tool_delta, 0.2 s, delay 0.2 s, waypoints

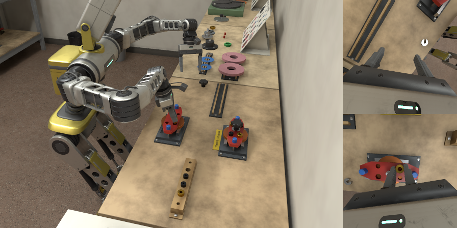R 19 745 1085, 33 94 1, 3 0 -100, 22. L 102 687 1425, 5 94 -34, -99 0 -15, 80. Base. Camera 1639, 1 56 83, 100 -1 0

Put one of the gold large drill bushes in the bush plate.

R495500515500500501490 L500499501 B500500500
